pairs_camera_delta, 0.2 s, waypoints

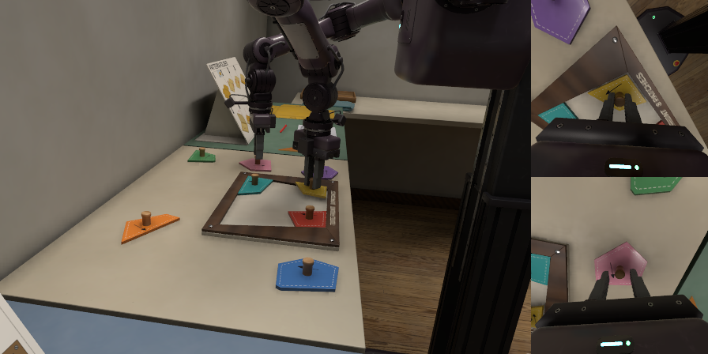R -21 -71 1224, -4 94 33, -13 -33 93, 37. L 115 12 1017, -5 94 33, 63 29 -72, 17. Base. Camera 384, 5 -94 -33

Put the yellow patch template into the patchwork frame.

R: position x=-1 y=+11 z=+4 rotation rx=+0.1 ry=+0.0 rz=+0.2 grip=-6 | L: position x=+1 y=+4 z=+1 rotation rx=+0.0 ry=+0.0 rz=+0.0 grip=-17 | base forward=+0 left=+0 turn_left=+0.0
